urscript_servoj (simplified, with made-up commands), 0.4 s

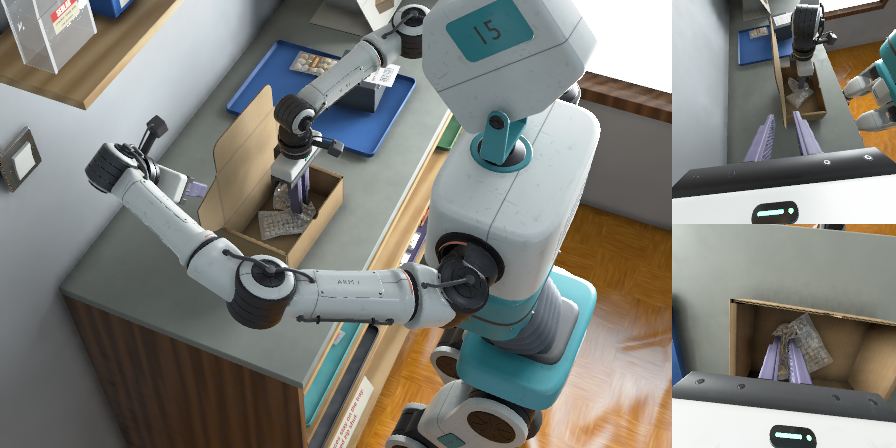R joints 94 14 -101 84 -85 81 -110, 479 -28 880, 0 0 -100, 2 100 0, 13. L joints 116 41 -107 58 -37 89 -71, 561 209 1131, 0 -63 -78, -100 0 0, 34. Torso joints 344. Base. Camera -165 1031 2309, 30 -56 -77, -89 -46 -1
right: servoj([1.6401, 0.2478, -1.7602, 1.4681, -1.4864, 1.4052, -1.9171])
right: rq_move(229)
left: servoj([2.0220, 0.7207, -1.8621, 1.0132, -0.6397, 1.5541, -1.2440])
left: rq_move(187)
set_torso([0.344])
set_base([0.000, 0.000, 0.0000])

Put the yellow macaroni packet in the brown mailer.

right: servoj([1.6386, 0.2337, -1.7584, 1.4556, -1.4855, 1.4068, -1.9187])
right: rq_move(149)
set_base([0.000, 0.000, -0.0001])
